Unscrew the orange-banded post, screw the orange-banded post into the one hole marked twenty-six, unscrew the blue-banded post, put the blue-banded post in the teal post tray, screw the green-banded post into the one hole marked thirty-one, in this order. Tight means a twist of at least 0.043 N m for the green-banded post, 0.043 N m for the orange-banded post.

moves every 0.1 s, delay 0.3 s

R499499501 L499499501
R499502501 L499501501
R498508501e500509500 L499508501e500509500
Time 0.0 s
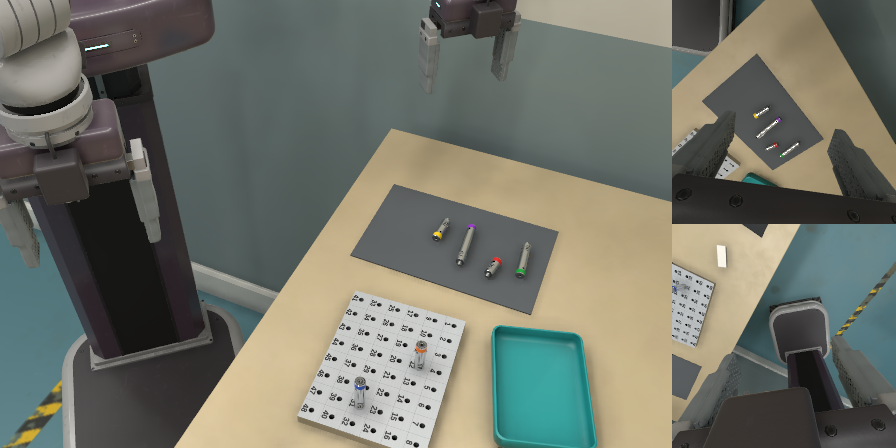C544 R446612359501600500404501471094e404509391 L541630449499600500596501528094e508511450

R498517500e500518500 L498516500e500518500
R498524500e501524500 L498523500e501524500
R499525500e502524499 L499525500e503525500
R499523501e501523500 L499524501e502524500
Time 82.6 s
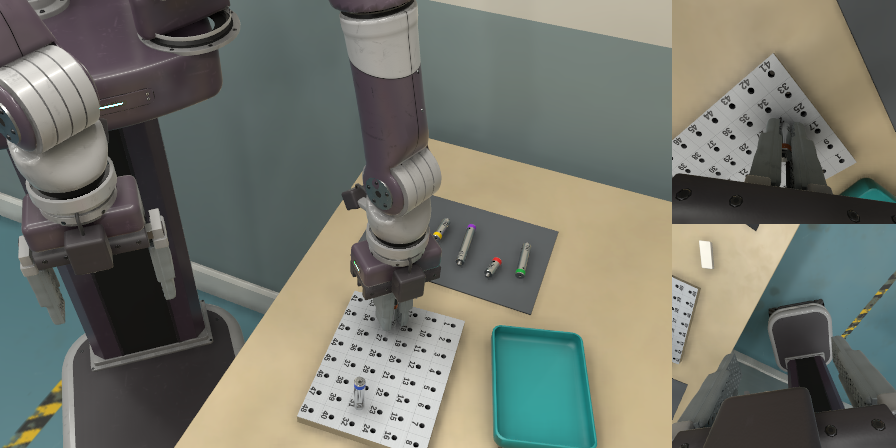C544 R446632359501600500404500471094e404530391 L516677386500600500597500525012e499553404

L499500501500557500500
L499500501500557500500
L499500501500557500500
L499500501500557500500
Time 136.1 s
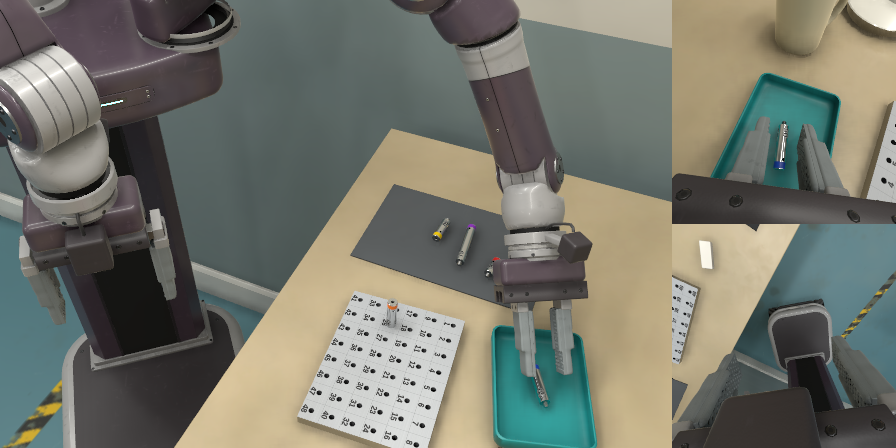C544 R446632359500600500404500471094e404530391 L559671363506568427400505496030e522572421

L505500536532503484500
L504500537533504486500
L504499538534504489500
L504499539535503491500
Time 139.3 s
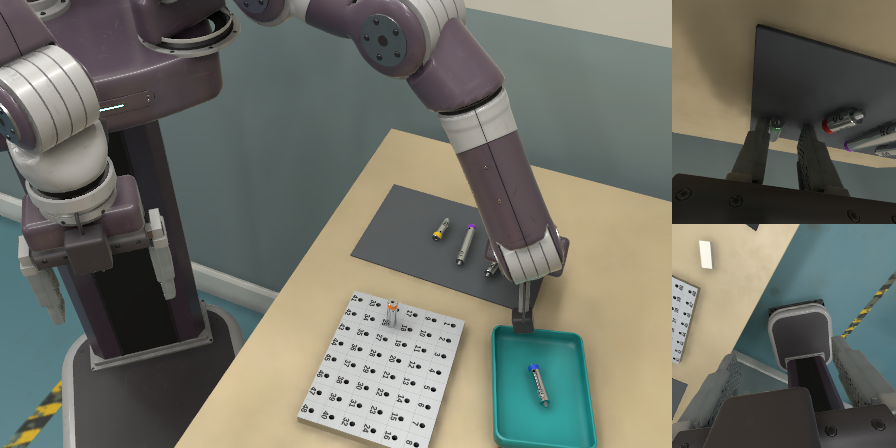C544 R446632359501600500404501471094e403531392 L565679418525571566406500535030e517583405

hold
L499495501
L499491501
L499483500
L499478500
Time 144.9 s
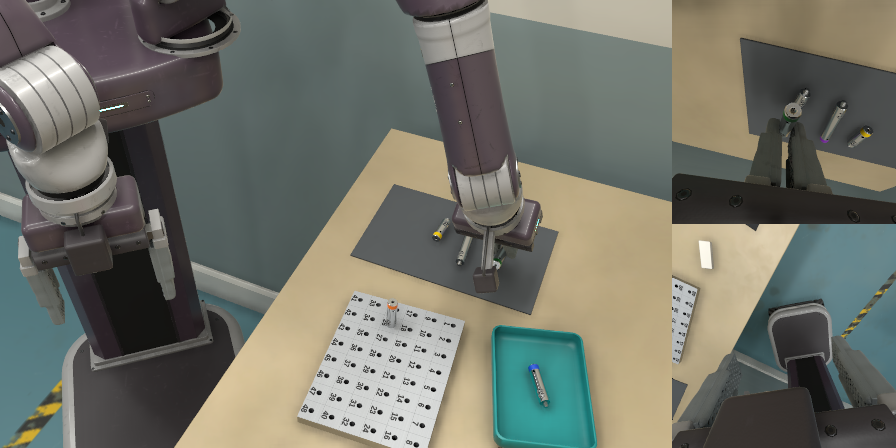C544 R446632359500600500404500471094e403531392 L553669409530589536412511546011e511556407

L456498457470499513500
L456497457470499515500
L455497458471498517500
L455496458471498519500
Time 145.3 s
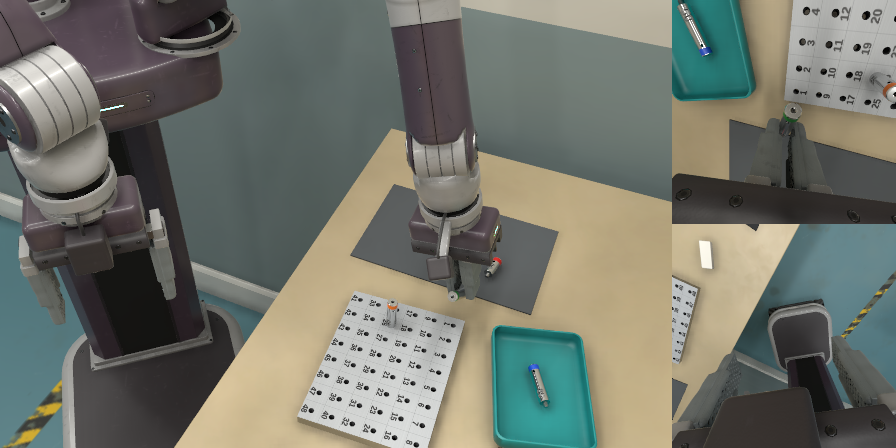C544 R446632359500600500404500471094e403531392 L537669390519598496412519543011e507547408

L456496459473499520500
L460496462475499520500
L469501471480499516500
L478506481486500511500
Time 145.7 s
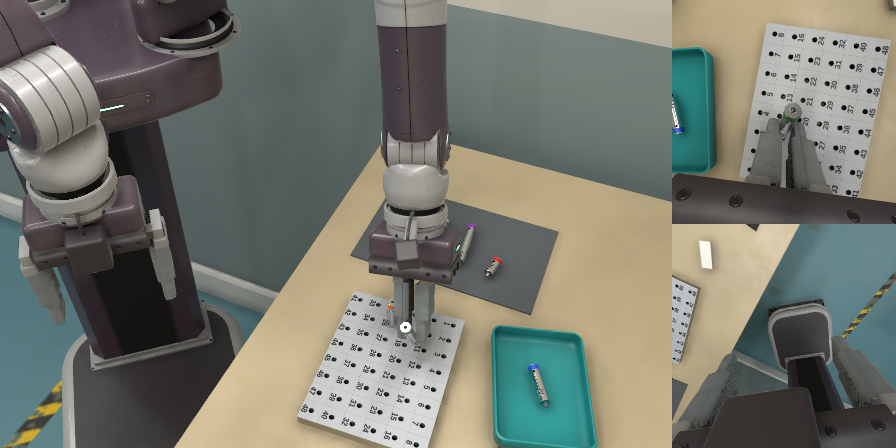C544 R446632359501600500404500471094e403531392 L519668372499590457407514533011e507548407

L488508490492500506500
L495508497
hold
L500501501
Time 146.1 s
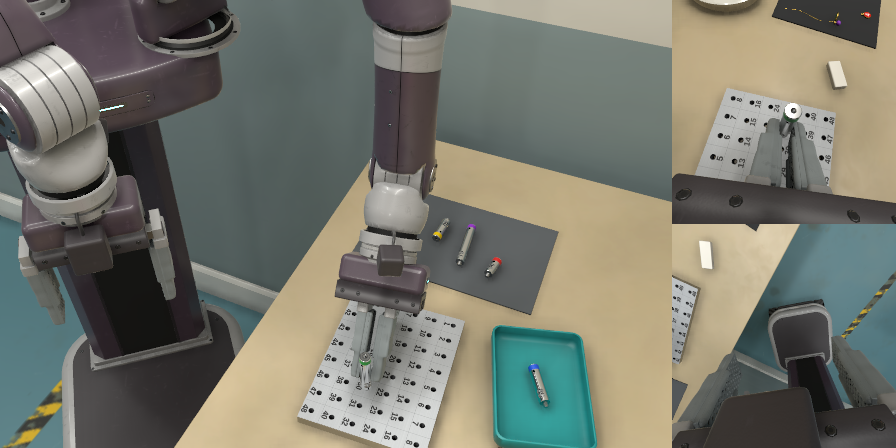C544 R446632359501600500404501471094e403531392 L506669359481573435404501529011e510558404

hold
hold
L498503500
L498507499499500501500
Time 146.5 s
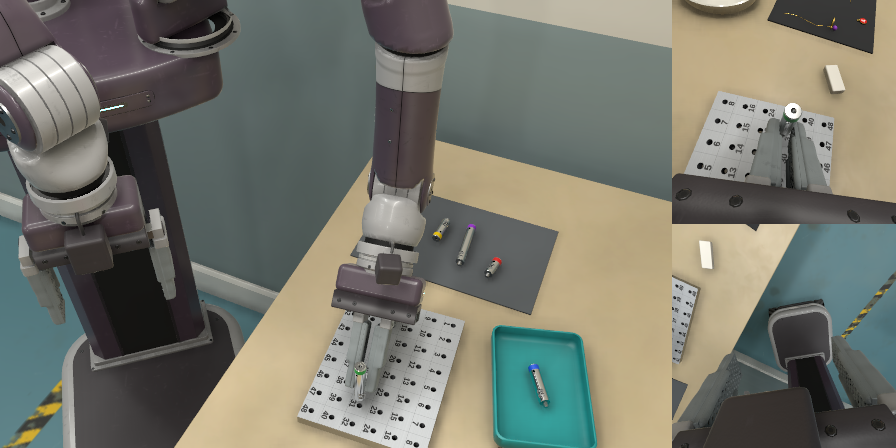C544 R446632359501600500404501471094e403531392 L505671358479571432404500529011e511561404

L498507500
L499504500
L499502501
L499501500500501500500
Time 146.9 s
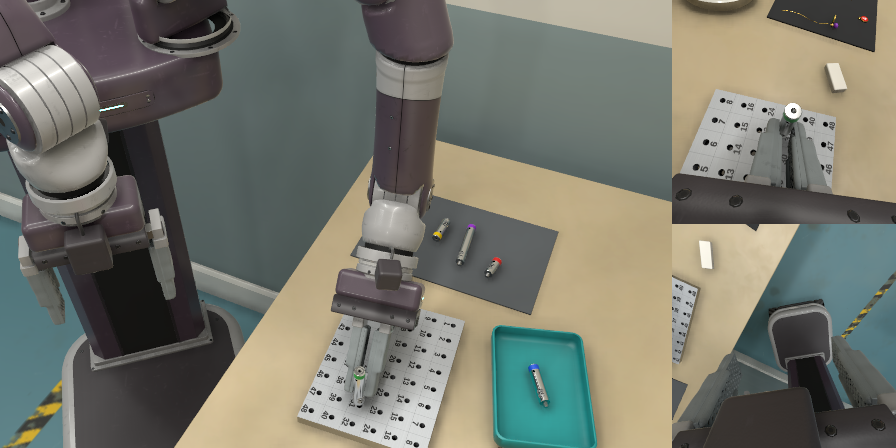C544 R446632359501600500404501471094e403531392 L505674358479570432404499529011e511563403

L499500500500508500500
L499500500500516500500
L499500500500520499500
L500500500499520499500
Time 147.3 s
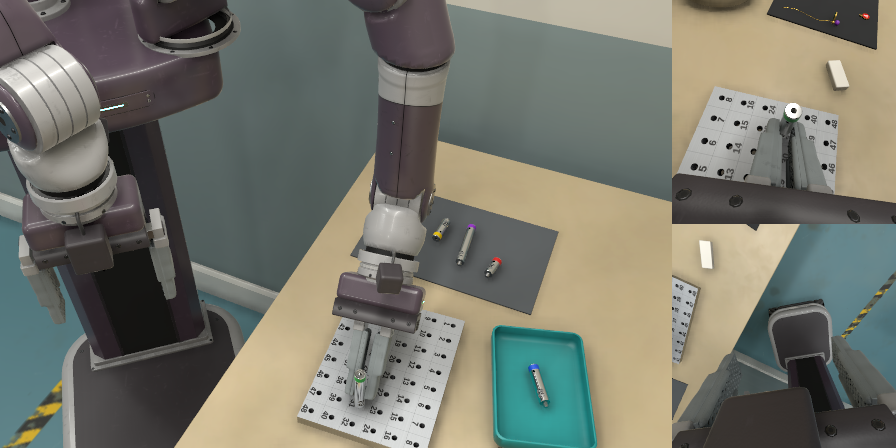C544 R446632359501600500404501471094e403531392 L505675358478570432405499531011e512565403

L500500499499519499500
L500500499499519499500
L500500499499519499500
L500500499500518499500
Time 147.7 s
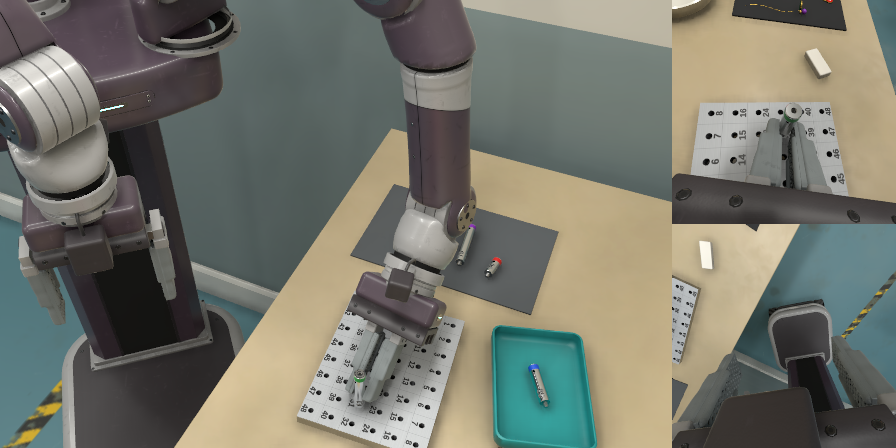C544 R446632359501600500404501471094e403531392 L505675358458570442418499557011e514567404

L499498500500512499500
L499496500499504499500
hold
R498499501
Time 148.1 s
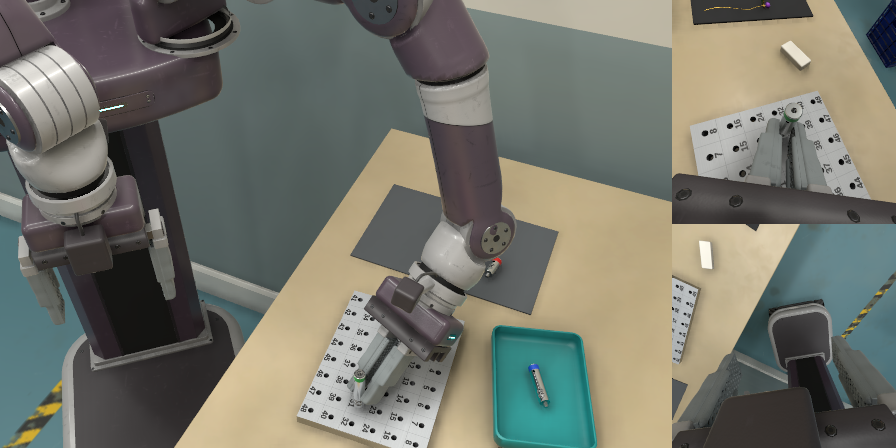C544 R446632359501600500404501471094e403531392 L505675358444570455436498577011e515571403

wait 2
L499497500
L499498500499500500518
L499499500
hold
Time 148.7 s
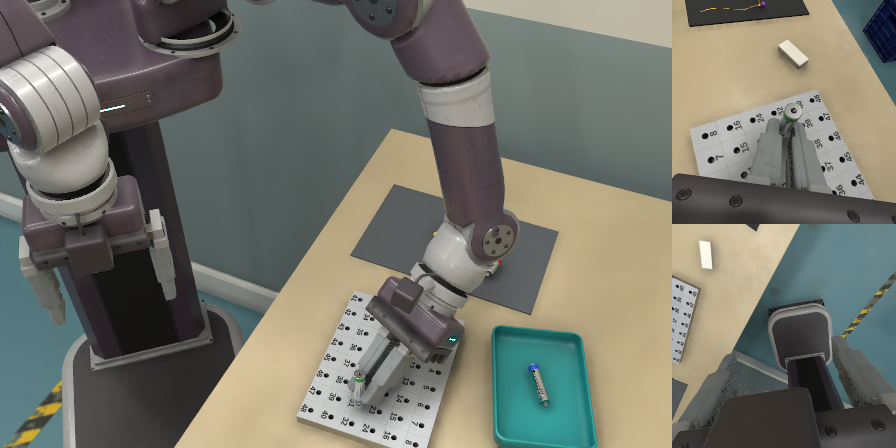C544 R446632359501600500404500471094e403531392 L505675358444570456437499578011e514571403

L499500501
hold
L499499501502500498500
L498500501503500496500
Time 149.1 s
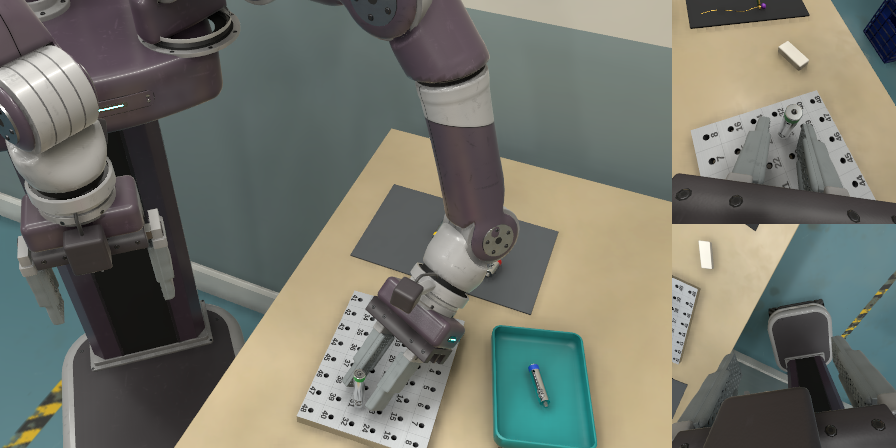C544 R446632359501600500404501471094e403531392 L505674357444570455437500578029e514571403

L498500500506500493500
L498501499508500490500
L498501500510500488500
L498501500511500487500
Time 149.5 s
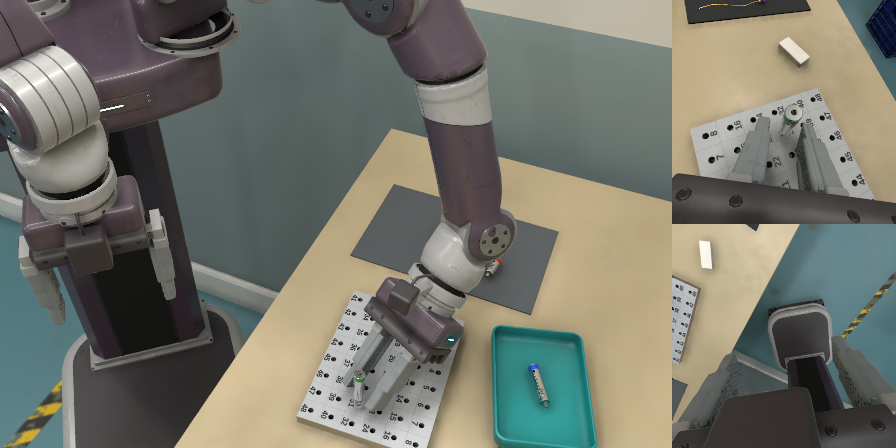C544 R446632359501600500404500471094e403531392 L505675357447573457437500578029e514570402

L498501500511500486500
L498501500511500486500
L498500500511500486500
L498500500511500486500
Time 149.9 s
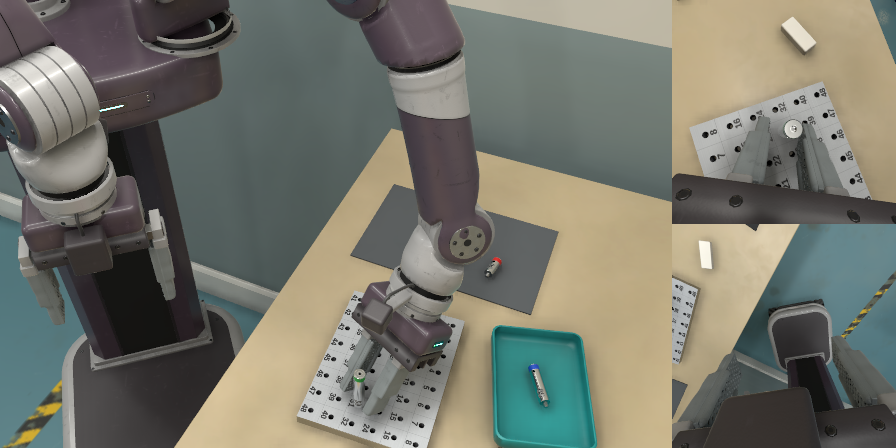C544 R446632359501600500404500471094e403531392 L505676357460586469437499578029e508564398

L498500500511500486500
L498500501511500486500
L499499500511500487500
L499499500510500488500
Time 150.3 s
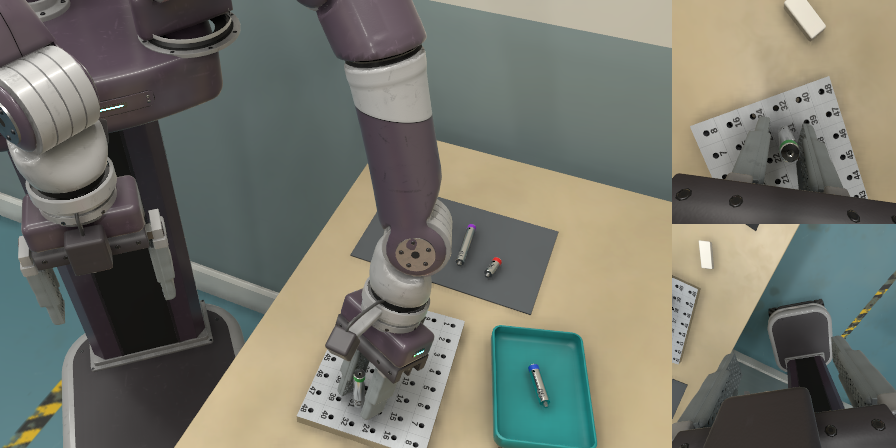C544 R446632359500600500404500471094e403531392 L505677357479596483437499578029e500559392

L499499501507500491500
L499499501504501494500
L499499501502500497500
L499499501501500498500
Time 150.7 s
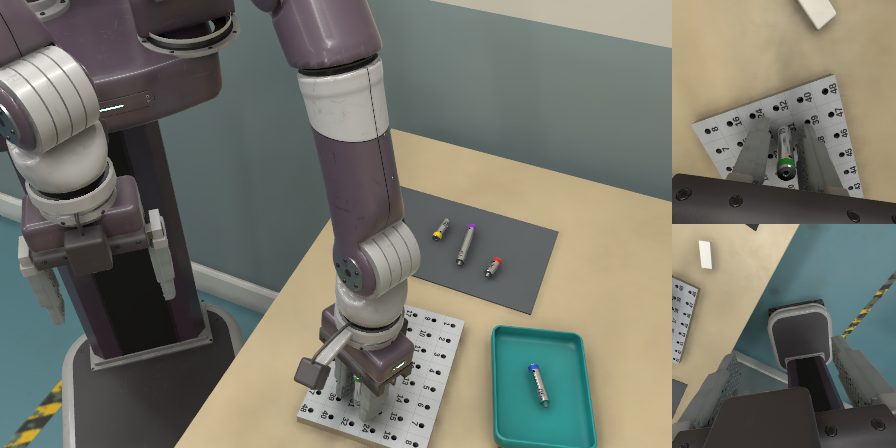C544 R446632359501600500404500471094e403531392 L505677357496600498437499578029e492557387

hold
hold
hold
L499500501501500500470
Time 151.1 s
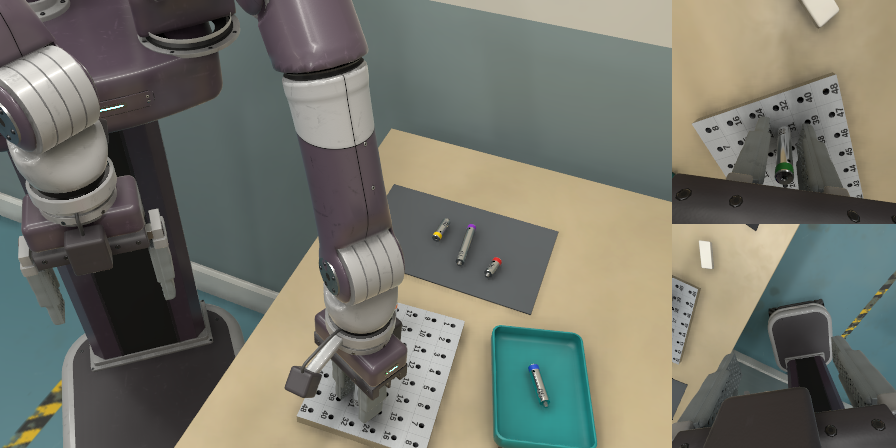C544 R446632359501600500404500471094e403531392 L505677357500600500437500578029e489557386

hold
L499499501500500500500
hold
L499499501500504500500
L499499501500522500500
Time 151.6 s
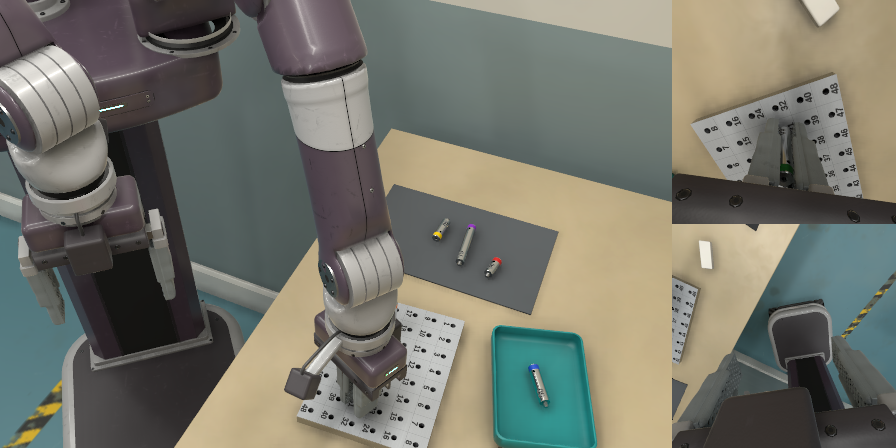C544 R446632359501600500404501471094e403531392 L505677357500600501437499578012e489558386

L499499501500543500500
L499499501500554500500
L500499501500556500500
L500499501500555500500
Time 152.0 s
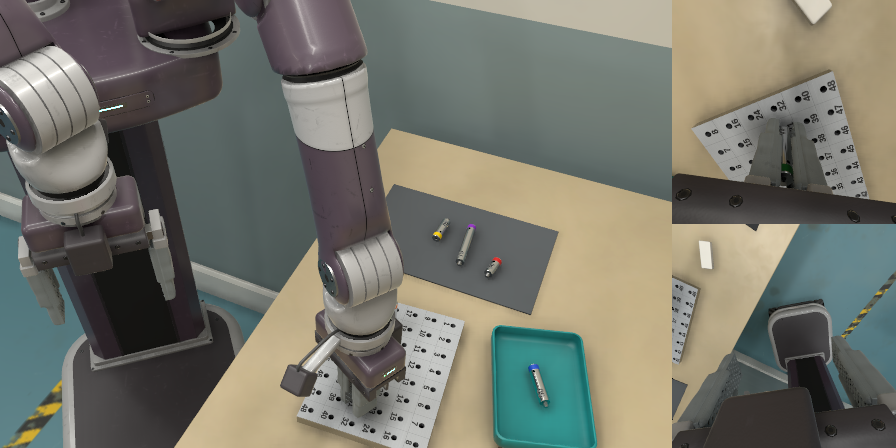C544 R446632359501600500404501471094e403531392 L505677357500600501447499585012e489558386

L500499501501555500500
L500499500501556500500
L499499500501556500500
L499499500501556500500
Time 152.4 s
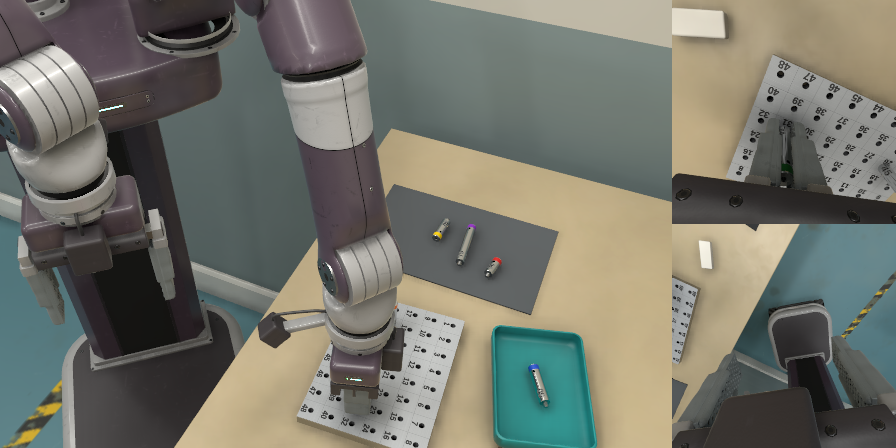C544 R446632359501600500404501471094e403531392 L505677357500600500523500597012e489558386

L499499500501556500500
L499499500501556500500
L499499500501556500500
L499499500501556500500
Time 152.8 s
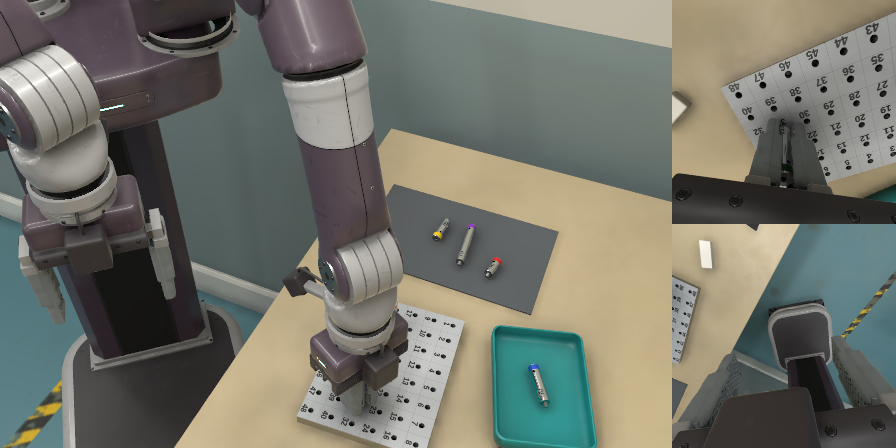C544 R446632359501600500404500471094e403531392 L505677357500600500586500550012e489558386

L499499500501556500500
L499499500501556499500
L499499500501556499500
L499499500501556499500
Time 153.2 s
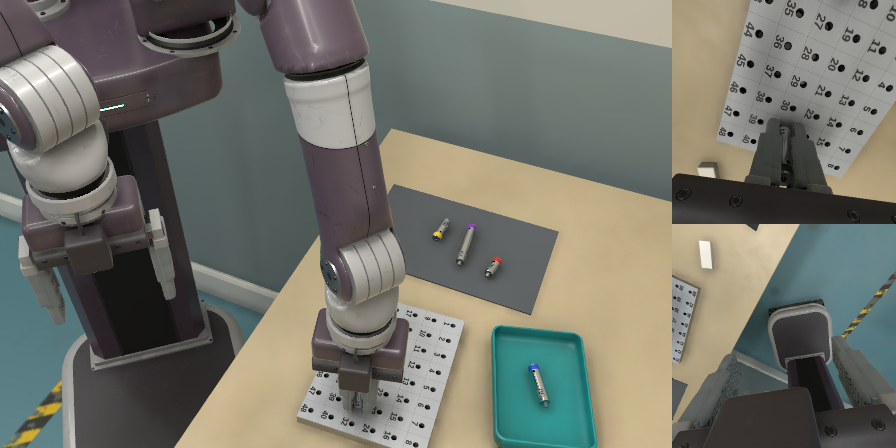C544 R446632359501600500404500471094e403531392 L505677357499600500596501472012e489558386

L498499500501556499500
L498499500500556499500
L498499500500556499500
L498499501500556499500
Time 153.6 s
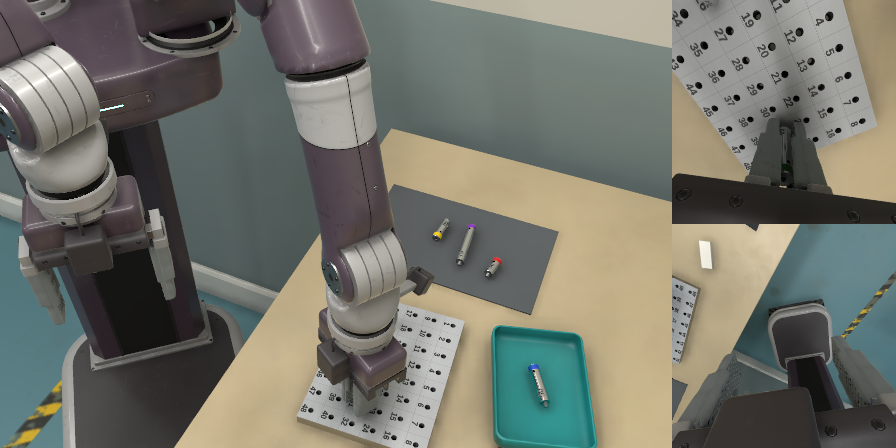C544 R446632359501600500404500471094e403531392 L505677357499600500546501411012e489558386

L498499501500552499500
L498499501500533499500
L498499501500513499500
hold
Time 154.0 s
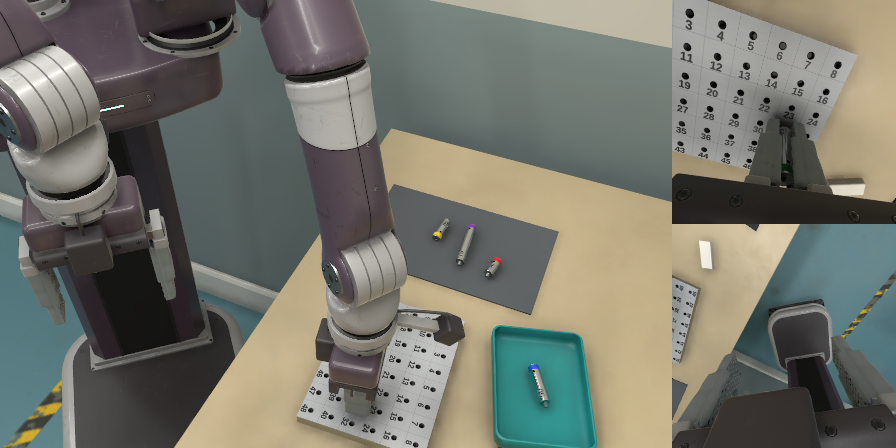C544 R446632359501600500404500471094e403531392 L505677357499600501467500406012e489558386

hold
L498499501500499499510
L498499501500499499509
hold
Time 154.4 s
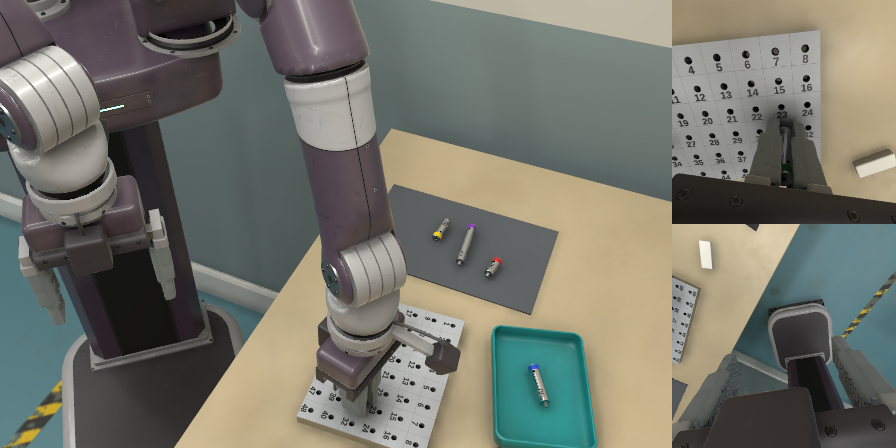C544 R446632359501600500404500471094e403531392 L505677357499600501440500420012e489558386

hold
L500499501500496500500
L500499501500479500500
L499499501500459500500
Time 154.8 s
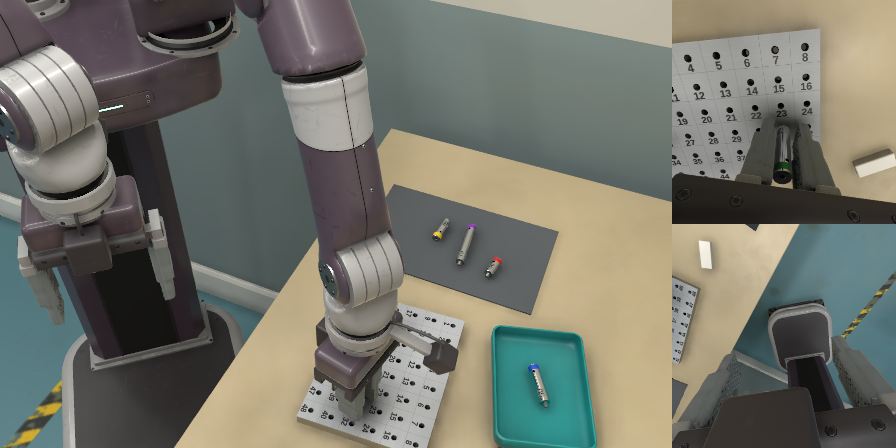C544 R446632359501600500404501471094e403531392 L505677357500600501440501420021e489558386

L498499500500449500500
L499499500500446500500
L499499501500446500500
L499498501500446500500
